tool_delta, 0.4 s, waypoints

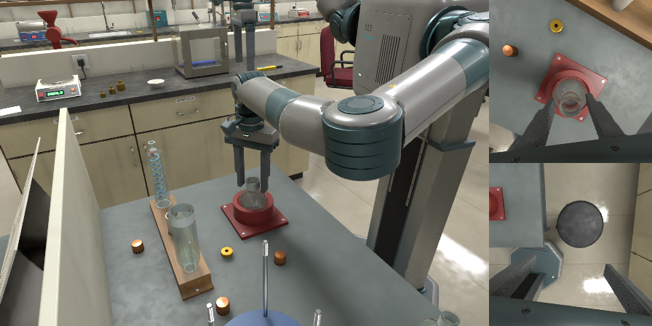R -8 245 1115, 0 100 0, -28 0 96, 128. L 6 471 709, 0 100 0, -88 0 48, 58. Base. Camera 1381, -2 50 87, 100 3 0

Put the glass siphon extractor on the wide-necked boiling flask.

R500500500500500500500 L519502441500500496500
